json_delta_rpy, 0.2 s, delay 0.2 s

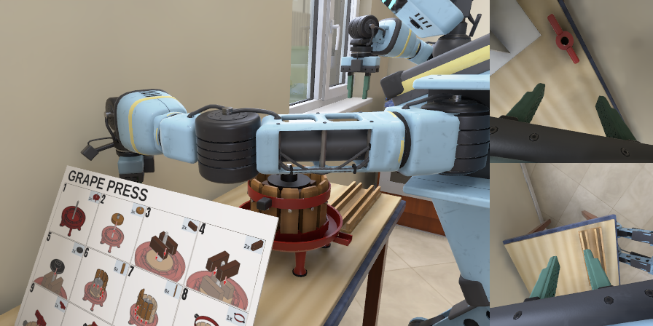R 413 -309 1112, -1 2 -100, -100 -5 1, 38. L 637 417 931, 3 -1 -100, 76 -65 3, 78. Base. Camera -4 852 1264, 58 -76 -31, -80 -60 -1

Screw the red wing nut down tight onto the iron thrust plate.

{"right": {"position": {"x": -0.3, "y": -0.4, "z": 0.0}}, "left": {"position": {"x": 2.0, "y": 22.7, "z": -22.8}, "rotation": {"roll": -0.8, "pitch": 0.2, "yaw": 13.8}}}
